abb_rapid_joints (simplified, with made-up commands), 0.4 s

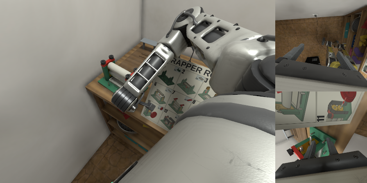R joints 82 41 -124 125 -142 98 59, 370 -262 890, 41 -52 -75, -47 59 -66, 36. L joints 11 110 12 135 -60 92 -134, 263 308 1148, 0 0 -100, 0 -100 0, 110. Torso joints 478. Base. Head -40 51. Camera 98 -49 1345, 48 -40 -78, -64 -77 0
T_ROB_R: MoveAbsJ [82.0,41.1,-124.0,124.7,-142.5,97.8,58.6], v10, fine, tool0;
T_ROB_R: g_MoveTo 35.7;
T_ROB_L: MoveAbsJ [11.1,109.6,11.9,135.0,-60.0,92.0,-134.3], v10, fine, tool0;
T_ROB_L: g_MoveTo 110.0;
Set_torso [477.8];
Set_base [0.0,0.0,0.0];
Set_head [-40.0,50.9];

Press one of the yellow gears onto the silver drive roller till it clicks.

T_ROB_R: MoveAbsJ [80.8,40.9,-124.4,123.5,-143.7,96.6,58.7], v30, fine, tool0;
Set_base [0.0,0.1,0.0];
